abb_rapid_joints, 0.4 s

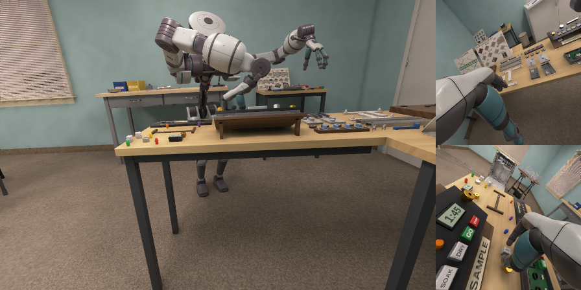R joints 141 13 -120 80 -68 106 3, 751 -70 795, -3 -4 -100, -56 -83 5, 14, tips 22 34 153, 23 83 155, 8 54 93. L joints 107 110 -54 121 95 -66 16, 520 572 1019, 0 0 -100, -100 0 0, 119, tips 22 14 152, 30 -130 154, 6 -130 154. Torso joints 270. Base. Camera 1595 -401 969, -91 27 -31, 30 95 -5
T_ROB_R: MoveAbsJ [140.7,13.0,-120.2,79.9,-68.1,106.4,3.2], vmax, fine, tool0;
T_ROB_R: g_MoveTo 14.2;
T_ROB_R: Set_thumb [21.6,33.8,153.1];
T_ROB_R: Set_index [23.1,82.7,155.3];
T_ROB_R: Set_middle [8.4,54.0,92.8];
T_ROB_L: MoveAbsJ [107.3,110.0,-53.7,121.2,95.4,-66.0,16.0], vmax, fine, tool0;
T_ROB_L: g_MoveTo 119.0;
T_ROB_L: Set_thumb [21.5,13.6,151.9];
T_ROB_L: Set_index [29.9,-129.6,153.6];
T_ROB_L: Set_middle [5.8,-130.1,154.5];
Set_torso [269.5];
Set_base [0.0,0.0,0.0];

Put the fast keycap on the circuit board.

T_ROB_R: MoveAbsJ [140.7,13.0,-120.2,80.2,-68.5,106.2,3.0], vmax, fine, tool0;
T_ROB_R: Set_thumb [21.5,33.9,153.1];
T_ROB_R: Set_index [23.1,82.5,155.3];
T_ROB_R: Set_middle [8.4,54.1,93.0];
Set_base [0.0,-0.1,0.0];
